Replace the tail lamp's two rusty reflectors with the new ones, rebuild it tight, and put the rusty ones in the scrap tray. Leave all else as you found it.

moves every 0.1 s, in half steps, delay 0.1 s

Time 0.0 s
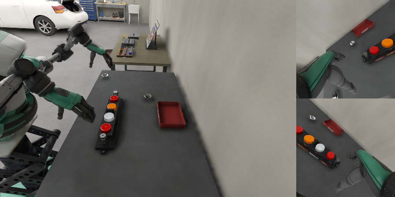C536 R437601354499600500600501508096t515488623i521606624m504606625r487607622l472604602e394584275 L433597465500600500400500491096t515512623i521394624m504394625r487393622l472396602e358595513

hold
B500505496
B500517488
B500530478
B500537473
B501534475
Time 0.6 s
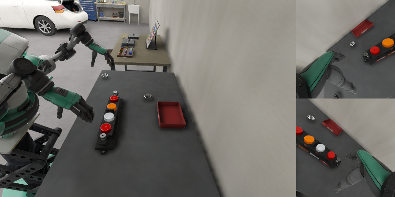C536 R435601358499600500600501503096t515488623i521606624m504606625r487607622l472604602e388584281 L436597469500600500400500496096t515512623i521394624m504394625r487393622l472396602e364595521

B501521484
hold
L501496486
hold
hold
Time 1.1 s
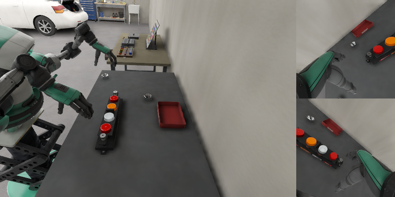C536 R434601359499600500600501500096t515488623i521606624m504606625r487607622l472604602e384584285 L438596470500600500400500499096t515512623i521394624m504394625r487393622l472396602e367595525

hold
R500498504
hold
hold
hold
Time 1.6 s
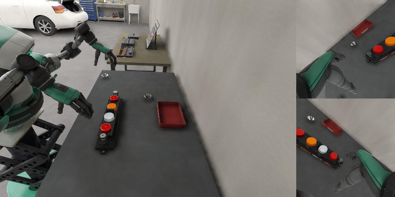C536 R434601360499600500600501500096t515488623i521606624m504606625r487607622l472604602e384584285 L438597471500600500400500498096t515512623i521394624m504394625r487393622l472396602e367595525

hold
R500496502 L500496502
R496484500e510504504 L496484500e506498496
R494464500500500498500e516502509 L494464498500500498500e512494493
R496448500e513488513 L496448498e517480489
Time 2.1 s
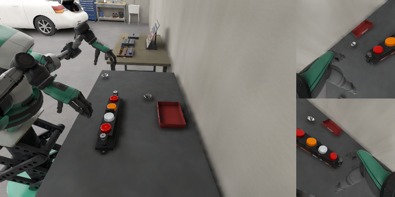C536 R433597361500600500600500500096t515488623i521606624m504606625r487607622l472604602e386584286 L438593471501600500400501499096t515512623i521394624m504394625r487393622l472396602e369595524

R498442500e507474514 L498442500e515472487
R498452500e503474512 L498450502e513472487
R502464500e500476510 L502464500e509478488
R506482500500500502500e498486506 L506482500500500502500e507488488
R506496500e502500504 L506498498e508502490
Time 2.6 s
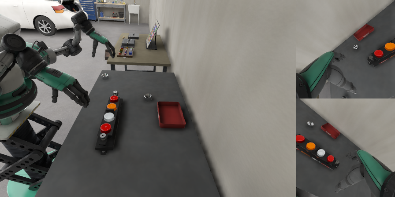C536 R433586361500600500600500500096t515488623i521606624m504606625r487607622l472604602e387578289 L438582471501600500400501499096t515512623i521394624m504394625r487393622l472396602e372589521

L504504500
hold
hold
hold
hold
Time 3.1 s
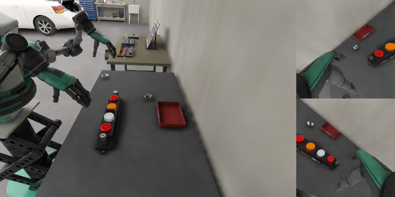C536 R434587361499600500600501500096t515488623i521606624m504606625r487607622l472604602e387579289 L438583471500600500400500499096t515512623i521394624m504394625r487393622l472396602e372590521

Lr500501500
Li501500500m501500500r500518501l500505503
Li502500500r500547490l503533506
Li502500500m502500500r502563461l507560489
Lr503545449l507558460
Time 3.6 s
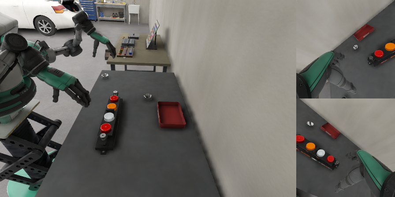C536 R434587361499600500600501500096t515488623i521606624m504606625r487607622l472604602e387579289 L438583471500600500400500499096t515512623i522395624m505394625r487428618l474417609e372590521

Lr502519460l502530455
Li501500500l501506469
Lr500500497l501499491
Lr500500495l501500495
Rr500499500 Lr500500498l501500498
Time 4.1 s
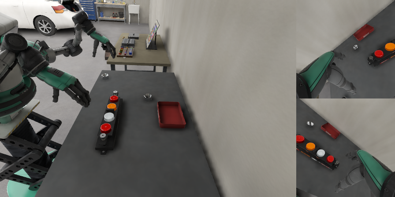C536 R434587361499600500600501500096t515488623i521606624m504606625r487607622l472604602e387579289 L438583471501600500400501499096t515512623i524395624m506394625r490460570l479462562e372590521

Ri501500500m501500500r500482501l500495503 Lr500500498
Ri502500500r501452490l503467506 Lr500500498
Rm502500500r502437461l507440489 Lr500500498
Ri502500500r502456449l507442460
Rr501482461l502470454
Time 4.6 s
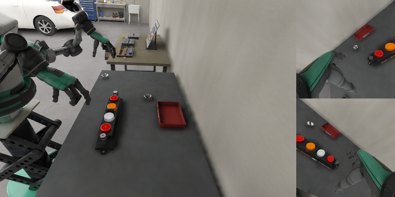C536 R434587361499600500600501500096t515488623i523605624m506606625r489542587l478545592e387579289 L438583471501600500400501499096t515512623i524395624m506394625r490460566l479461560e372590521

Rr501498480l500494469
Rl501502489
Rr500500495l501500496
R498502502502500502500r500500498
R496508506504498504500l500500499
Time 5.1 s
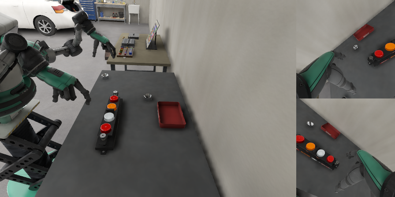C536 R433587361499600500600501500096t515488623i524605624m506606625r490540567l479539560e387579289 L438583471501600500400501499096t515512623i524395624m506394625r490460566l479461560e372590521

R493518514508496510500e498504498
R487530521511494517500e498504500
R481540531515494523500e494504494
R472546539521494529500e494508494
R462550544526494535500e492510494
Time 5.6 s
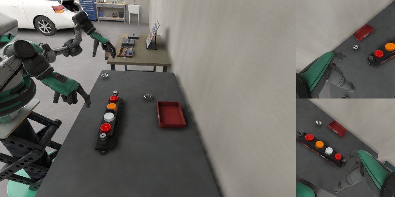C536 R429595367483598511598517506096t515488623i524605624m506606625r490540566l479539560e387580288 L438583471501600500400501499096t515512623i524395624m506394625r490460566l479461560e372590521

R454552552532496544500e490514490
R445548558538500550500e488512489
R441540563545506556500e486514489
R439524567549514564500e486514489
R443504571555522573500e486514489
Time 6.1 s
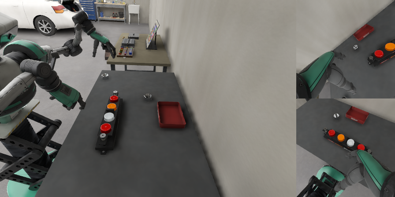C536 R414605384445572542583554516096t515488623i524605624m506606625r490540566l479539560e384584286 L438583471500600500400500499096t515512623i524395624m506394625r490460566l479461560e372590521

R454478576558534579500e486508491
R474452577560546587500e488510491
R505424572560558597500e490504494
R539404562559568607500e492502496
R576390546559574617500e494500498
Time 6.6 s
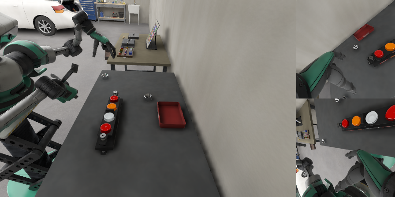C536 R411588404449491585533590529096t515488623i524605624m506606625r490540566l479539560e382585284 L438582471501600500400501499096t515512623i524395624m506394625r490460566l479461560e372590521

R605392525558576625500e494498496
R628402502558574629500e496498496
R641420479558570633500e498492498
R646448457560566637500
R643478441562564637500
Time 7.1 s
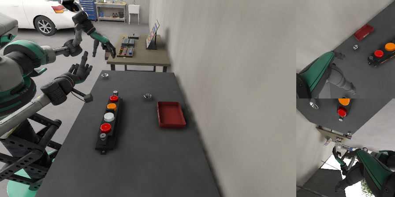C536 R442565404539444573473569567096t515488623i524605624m506606625r490540566l479539560e381584284 L438583471501600500400501499096t515512623i524395624m506394625r490460566l479461560e372590521

R631510428566562635500
R614536421568560631500
R592562420568560625500
R568578421567560619500e502492502
R544590424563560613500e500486502
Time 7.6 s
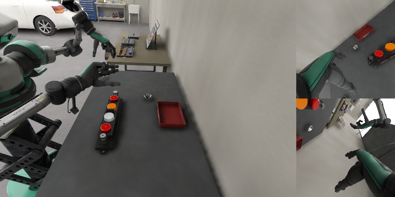C536 R475579382598517510493479597096t515488623i524605624m506606625r490540566l479539560e382582284 L438583471501600500400501499096t515512623i524395624m506394625r490460566l479461560e373590521

R519590429559562605500e500484502
R499590438554562597500e502490502
R483588445548560588500e502490502
R472578453540558578500e502492502
R462566460533556570500e502492502
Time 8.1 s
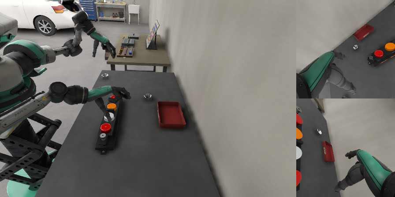C536 R472604365553584493567463565096t515488623i524605624m506606625r490540566l479539560e381579284 L438583471500600500400500499096t515512623i524395624m506394625r490460566l479461560e372590521

R455556468527550561500e502494502
R457544474522544553500e502492502
R461538478516538545500e502492502
R465528482510532537500
R471520487507526528500
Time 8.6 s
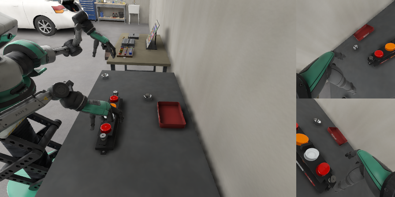C536 R460616359510600498595491529096t515488623i524605624m506606625r490540566l479539560e381578284 L438582471501600500400501499096t515512623i524395624m506394625r490460566l479461560e372590521

R478512491505518520500
R488506495504510510500
hold
hold
hold
Rt500505501i500491501m500494500 L509518486500514500500t500495501i500509501m500506500
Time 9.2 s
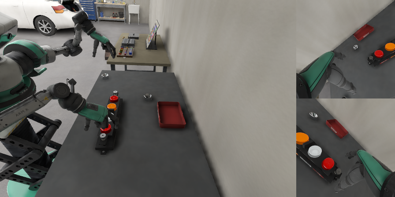C536 R457618358500600500598500520096t515488623i524605624m506606625r490540566l479539560e381578285 L438583471501600500400501499096t515512623i524395624m506394625r490460566l479461560e372590521

Rt500511501i500486501m500489500 L519538469500526500500t500489501i500514501m500511500
Rt500511501i500486500m500488500 L530562451500534500500t500489501i500514500m500512500
R500500500t500513500i500489500m500488500 L539574442500534500500t500487500i500511500m500512500
Rt500512500i500488500m500488500 L543584434500534500500t500488500i500512500m500512500
Rt500512500i500487500m500488500 L543584434500534500500t500487500i500513500m500512500
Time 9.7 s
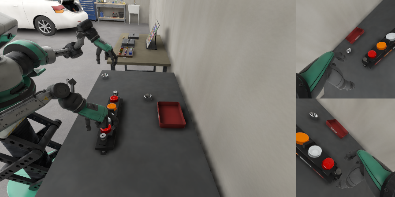C536 R457618358500600500598500521072t515503624i524588625m506591625r490540566l479539560e381578285 L445596461500600500402500522072t515498624i524412625m506409625r490460566l479461560e376597518

Rt500513500i500488500m500488500 L543586434500534500500t500487500i500512500m500512500
Rt500511500i500488500m500488500 L541582436498534498500t500489500i500512500m500512500
Rt500510500i500495500m500488500 L535570446498534498500t500490500i500505500m500512500
Rt500509500i500495500m500495500 L526552459500532498500t500491500i500505500m500505500
Rt500503500m500495500 L515528479500522498500t500498500m500505500
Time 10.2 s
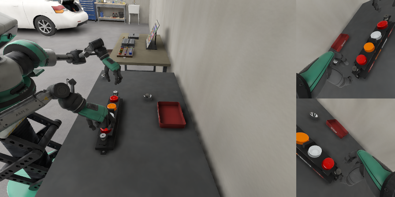C536 R457618358500600500598500521037t515520624i524571625m506572625r490540566l479539560e381578285 L455615446500600500413500550037t515480624i524429625m506428625r490460566l479461560e382606511

Rt500503500 Lt500497500
Rt500504499i500497499m500496499r500500499 Lt500496499i499503499m500504499r500499499l500500499
Rt501517496i499491498m500492497r500500497l500500498 Lt501483496i499509498m500508497r500499498l500500498
Rt500503500i500499500m500498500r500501500l501500500 Lt500497500i500502500m500502500r500499500l500499500
Rt500497501i500503501m500502501r500500501 Lt500503501i500497501m500498501r500500501
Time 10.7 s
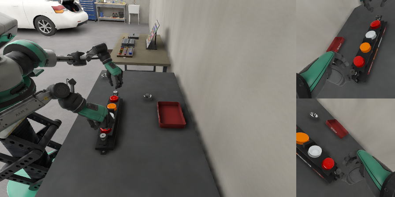C536 R457618358500600500598499521018t516532623i523564624m506565624r490540565l478539559e381578285 L456618444500600500417500556018t516468623i523436624m506435624r490460565l479461559e382607511

Rl500500501 Ll500500501
hold
hold
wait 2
R498510498t500499500 L500510500t500501500m500499500
R498524496 L498520500
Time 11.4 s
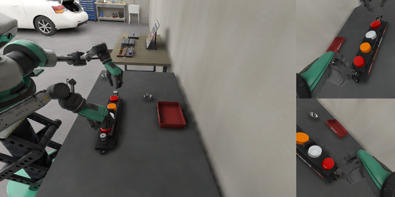C536 R457618358500600500598499521029t515525624i524569626m506569625r490540566l478539560e381578284 L457618444500600500417500556028t515475624i523431625m506431625r490460566l479461560e382607511

R498540496 L496534498
R498546494 L496540500
R498544496 L498538500
R498532498500500500500t500503500i500497500m500497500 L500528500t500497500i500503500m500503500
R498522500t500505500i500495500m500495500 L500518500t500495500i500505500m500505500
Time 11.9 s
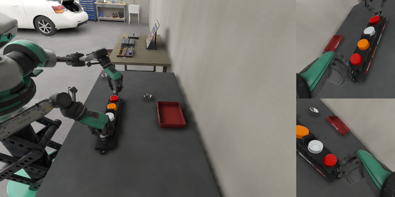C536 R457627357500600500598500521029t515524624i524569626m506569625r490540566l478539560e380581284 L456626444500600500417500556030t515476624i523431625m506430625r490460566l479461560e379609512

R500512500i500494500 L500512500i500505500
R500506500t500504500i500499500m500495500 L498506500t500496500i500505500m500505500
Rt500504500 L498502500500498500500t500496500i500502500m500505500
R498500500500494500500t500503499i499496499m500498499 L500500500500494500500t500495499i500503499m500502499r500500499
R498500500500486500500t501511496i499491497m500495497r500501498l501500498 L500500500500486500500t501485495i499508497m500507496r500500497l500500498
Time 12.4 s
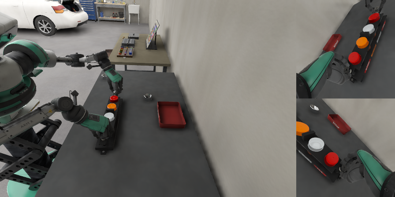C536 R457630357500600500598500521020t515530625i524566626m506563626r490540566l478539560e380582283 L456629444500600500416500555020t515471625i523436626m506436626r490460566l479461560e378610512

R500500500500476500500t501518494i498487497m500491496r500500497 L500500500500476500500t502475490i498512495m500512494l501500497
R500498500500468500500t501518494i498487496m500490496r500500497l501501497 L500498500500468500500t502477491i498511496m500511495r500500497
R500498500500462500500t501520493r500500497 L500498500500462500500t502483494i499507498m499509497r500500497l501499497
R500498500500460500500t501521493i498487496m500490496r500500497l501500497e490496494 L500498500500460500500r500500497
R500498500500460500500t502524491i498485495m499489495r500500497l500500498 L500498500500460500500r500500497l500500498
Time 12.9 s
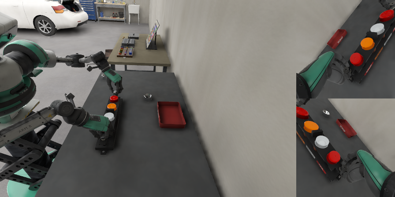C536 R457630357500600500589500545016t516532624i524564625m506562625r490540563l479540556e378582282 L456629444500600500405500533016t515469624i524438625m506436625r490460562l479460556e380611511

R500498500500460500500t502525490r500500497l500500498 L500498500500460500500r500500497l500500498
R500498500500460500500r500500497l500500498 L500498500500460500500m500509496l500500498
R500498500500460500500l500501498 L500498500502460500500r500499497l500499498
R500498500500460500500r500501498l500501498 L500498500502460500500e523500483
R500498500500460500500 L500498500500462500500
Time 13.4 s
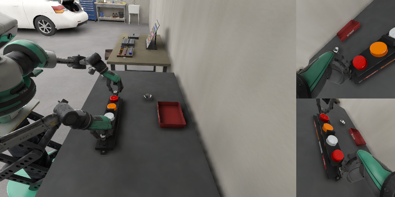C536 R457630357500600500569500573016t516532624i524563626m505562624r490540558l479540553e379583283 L456629444500600500400500498016t516469624i524438625m506436625r490459558l479460553e384612507

R500498502500460500500 L500498500500462500500t501484495r499499499l500499498
R500498502500462500500t501524490r500501499l500501499 L500498500500464502500
R498498502500474500500 L500498500502476500500
L498498502502490500500r500499499
Rr499501499 L498498502500498500500
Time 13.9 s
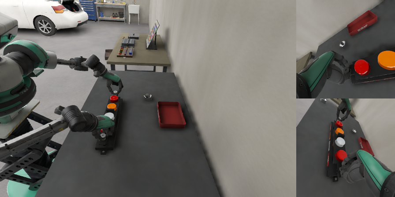C536 R457630357500600501545500589016t515532624i524563625m505562624r490541557l478542551e382585284 L457629444500600500404501471016t516469624i524439625m506436625r490458557l478459551e388613502

hold
Lt501481493i498509497m500510496r500499500
R500498500498480500500e510496506 L498498502500480500500t501483495i499507498m500509497
R500500500498442500500 L498498502500442502500e536494464
R500500500500420500500 L498498498500420502500t501482494i499508497m500510496e554446466
